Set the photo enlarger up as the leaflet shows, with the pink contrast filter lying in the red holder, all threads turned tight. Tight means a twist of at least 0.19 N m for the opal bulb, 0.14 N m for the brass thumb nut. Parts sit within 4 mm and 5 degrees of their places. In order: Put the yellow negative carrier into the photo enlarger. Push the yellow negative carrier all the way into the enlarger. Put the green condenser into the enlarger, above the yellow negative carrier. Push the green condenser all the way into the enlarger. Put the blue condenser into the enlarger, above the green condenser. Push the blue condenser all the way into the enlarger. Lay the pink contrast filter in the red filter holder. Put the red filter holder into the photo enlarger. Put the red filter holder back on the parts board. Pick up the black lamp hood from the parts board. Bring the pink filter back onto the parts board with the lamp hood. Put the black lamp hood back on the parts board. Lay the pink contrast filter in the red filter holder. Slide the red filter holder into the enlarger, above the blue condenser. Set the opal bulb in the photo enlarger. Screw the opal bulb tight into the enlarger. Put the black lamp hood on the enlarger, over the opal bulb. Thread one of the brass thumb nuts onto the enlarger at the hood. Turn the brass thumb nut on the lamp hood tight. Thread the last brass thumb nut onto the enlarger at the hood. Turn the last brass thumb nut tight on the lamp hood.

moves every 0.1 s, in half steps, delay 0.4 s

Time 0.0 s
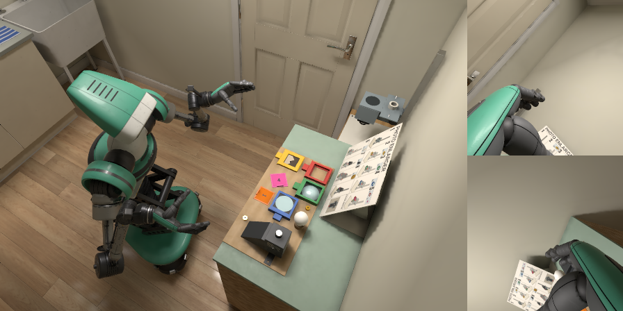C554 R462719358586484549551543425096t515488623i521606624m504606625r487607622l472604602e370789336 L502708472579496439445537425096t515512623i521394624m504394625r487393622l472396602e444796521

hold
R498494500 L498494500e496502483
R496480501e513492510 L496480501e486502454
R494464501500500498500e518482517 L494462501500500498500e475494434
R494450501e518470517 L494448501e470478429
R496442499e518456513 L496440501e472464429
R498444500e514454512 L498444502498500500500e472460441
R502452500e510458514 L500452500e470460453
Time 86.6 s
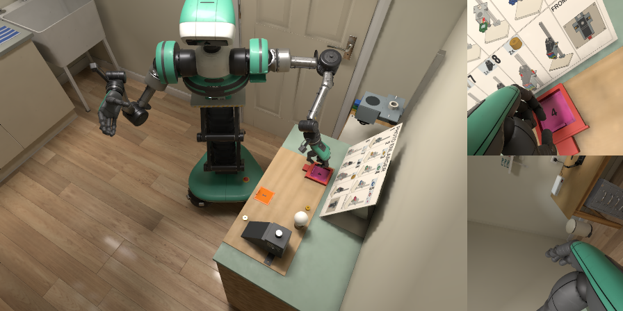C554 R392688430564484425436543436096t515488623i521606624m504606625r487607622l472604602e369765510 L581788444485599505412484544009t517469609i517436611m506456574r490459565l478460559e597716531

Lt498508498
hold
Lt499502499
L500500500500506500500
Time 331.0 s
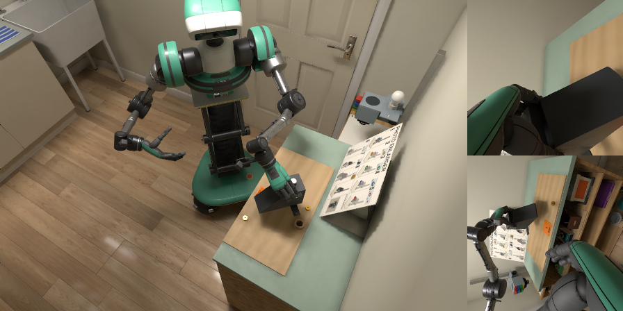C554 R436741450588484545544565438096t515488623i521606624m504606625r487607622l472604602e378763525 L545761404549586513475500597073t515495626i521407627m504408625r487408622l473405607e559735496

Lt500468498i500514502 B485518507
B492510504
hold
hold
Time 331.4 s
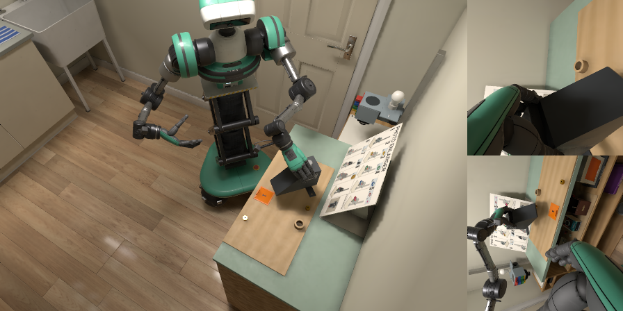C554 R449741463586484548546565439096t515488623i521606624m504606625r487607622l472604602e386763534 L559761421548587514472500596073t515495626i521407627m504408625r487408622l473405607e569735510

hold
hold
hold
hold
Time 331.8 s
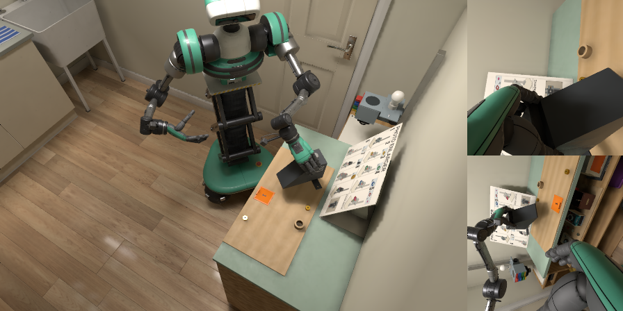C554 R454741468586484549547565440096t515488623i521606624m504606625r487607622l472604602e390763538 L565761427548587515471500596074t514495626i521405627m504408625r487408621l473405607e573735517

hold
hold
hold
hold
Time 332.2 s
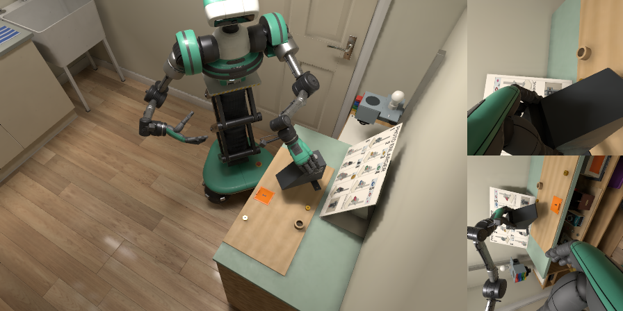C554 R454741467586484549547565440096t515488623i521606624m504606625r487607622l472604602e390763538 L564761426548586515471500596074t514495626i521405627m504408625r487408621l473405607e573735516

L507486509500502500500
L515472520500504500500
L527452534500506502500
L538438548500508502500
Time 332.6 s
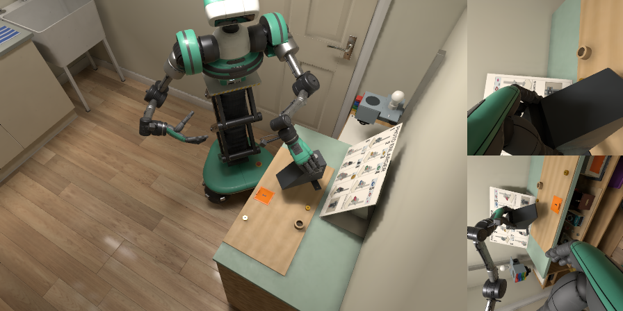C554 R454741467586484549547565440096t515488623i521606624m504606625r487607622l472604602e390763538 L564761426548586515471500596074t514495626i521405627m504408625r487408621l473405607e573735517

L546428557500510500500
L551424564500512500500
L553422566500512500500
L555424566500512500500
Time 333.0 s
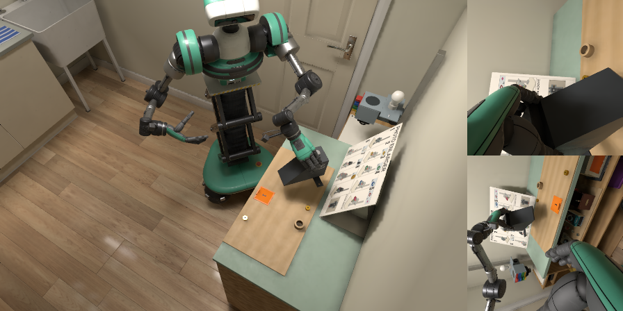C554 R454741467586484549547565440096t515488623i521606624m504606625r487607622l472604602e390763538 L568755431548587513474500597074t514495626i521405627m504408625r487408621l473405607e580735521

L557428569500512500500
L557430571500514502500
L558434573502514502500t501468498r501505501e554476562
L560438573502514500500e551474566
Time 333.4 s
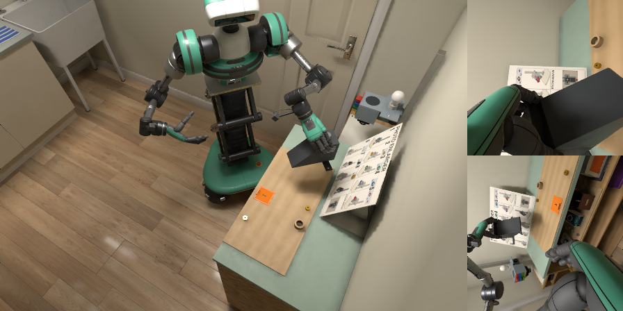C554 R454741467586484549547565440096t515488623i521606624m504606625r487607622l472604602e390763538 L579740443549587508482501598074t514495626i521405627m504408625r487408621l473405607e593732530

L564442576500514500500
L564446578500514502500r500507500
L566450578500514502500
L565456580500514500500
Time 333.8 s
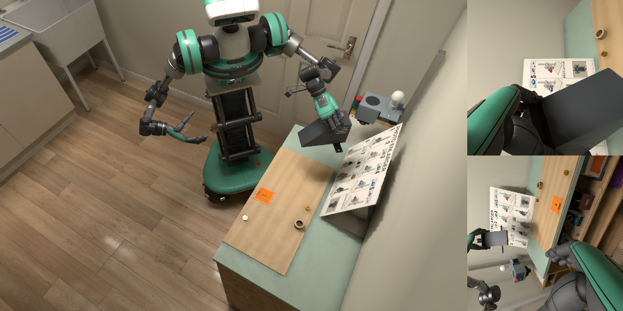C554 R454741467586484549547565440096t515488623i521606624m504606625r487607622l472604602e390763538 L589728456549587504491501600074t514495626i521405627m504408625r488408622l473405607e601730539

L569464583500514500500
L569470583500514502500
L562478574502514502500
L549482564502512500500e504478587
